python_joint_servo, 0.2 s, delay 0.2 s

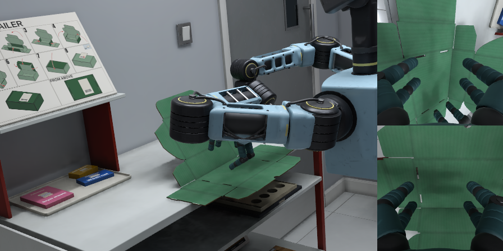R joints 108 26 -98 98 -75 87 159, 450 -53 943, 0 -1 -100, -4 100 -1, 80, tips 19 -48 131, 19 49 131, -19 49 131, -19 -49 132. L joints 103 46 -96 139 -117 89 96, 427 116 945, 59 2 -81, 81 3 59, 65, tips 18 41 125, 19 -40 125, -19 -41 125, -19 41 125. Torso joints 610. Base. Camera -439 1246 1412, 64 -73 -25, -77 -63 -11
right.servo_j([1.878, 0.451, -1.719, 1.714, -1.309, 1.525, 2.770])
right.gripper.move(0.080)
right.move_thumb(0.019, -0.048, 0.131)
right.move_index(0.019, 0.049, 0.131)
right.move_middle(-0.019, 0.049, 0.131)
right.move_ring(-0.019, -0.049, 0.132)
left.servo_j([1.803, 0.806, -1.672, 2.427, -2.045, 1.552, 1.679])
left.gripper.move(0.065)
left.move_thumb(0.018, 0.041, 0.125)
left.move_index(0.019, -0.040, 0.125)
left.move_middle(-0.019, -0.041, 0.125)
left.move_ring(-0.019, 0.041, 0.125)
torso.move(0.610)
base.move(0.000, 0.000, 0.000)

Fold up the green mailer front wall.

right.servo_j([1.868, 0.440, -1.723, 1.682, -1.310, 1.525, 2.749])
right.gripper.move(0.081)
right.move_ring(-0.019, -0.049, 0.131)
left.servo_j([1.796, 0.805, -1.680, 2.406, -2.051, 1.538, 1.663])
base.move(-0.044, -0.008, 0.016)
